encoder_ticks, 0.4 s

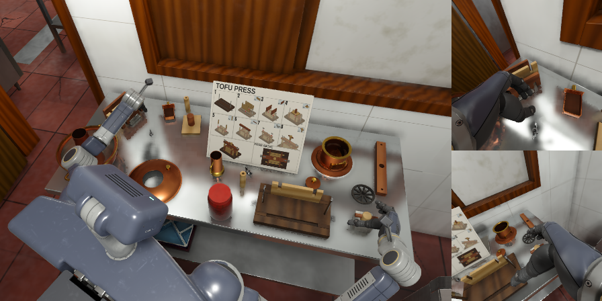R joints 75 64 -40 78 82 -77 28, 538 -455 267, 35 68 -64, 89 -45 0, 96, tips 15 -12 123, 21 106 124, 4 106 125, -13 107 122, -28 104 102. L joints 58 72 -66 63 29 -76 89, 615 551 136, 37 -5 -93, -13 -99 0, 21, tips 15 -29 125, 24 -65 126, 7 -65 126, -10 -40 66, -22 -39 60. Torso joints 624. Base. Camera -71 -349 1179, 51 34 -79, 53 -85 -2
2902,2772,1588,2930,2982,1170,2365,96,15,-12,123,21,106,124,4,106,125,-13,107,122,-28,104,102,2709,2867,1293,2766,2374,1181,3058,21,15,-29,125,24,-65,126,7,-65,126,-10,-40,66,-22,-39,60,624,0,0,2048

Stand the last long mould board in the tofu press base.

2902,2774,1588,2929,2982,1170,2366,96,15,-12,123,21,106,124,4,106,125,-13,107,122,-28,104,102,2677,2924,1324,2515,2405,1298,2977,21,15,-29,125,24,-65,126,7,-65,126,-10,-40,65,-21,-39,60,623,0,0,2048
